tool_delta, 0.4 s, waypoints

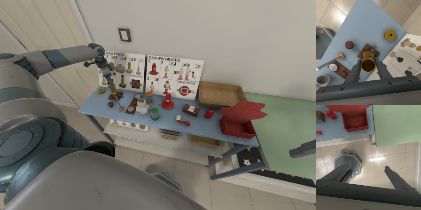R 498 357 63, 0 100 0, 88 0 -48, 128. L -354 522 630, 0 100 0, -55 0 83, 50. Base. Head 29 50. Camera 639, 0 77 64, 100 0 0

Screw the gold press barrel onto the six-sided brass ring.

R500500500500500500500 L499500514500501495498
